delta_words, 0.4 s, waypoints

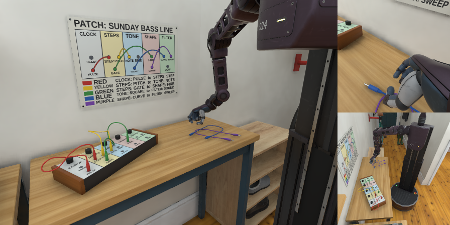R 126 333 908, -29 88 -37, -78 0 63, 11, tips 14 23 90, 14 56 92, 6 36 62, -8 34 55, -18 33 50. Base. Camera 378, 0 28 96, 100 2 0

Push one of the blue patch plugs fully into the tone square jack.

R left 9 down 15 near 11 tipaway 0 open 1t500499500i500500499m500500500r500501500l500500500 B500500500
